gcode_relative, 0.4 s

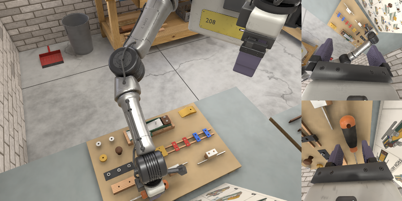R 599 -7 71, 0 0 -100, 57 82 0, 52. L 390 110 533, 0 0 -100, 100 -2 0, 94. Base. Camera 807 115 808, -56 -33 -76, -52 86 0

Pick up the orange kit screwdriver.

T1 G91 G1 X-0.2 Y1.4 Z-22.7
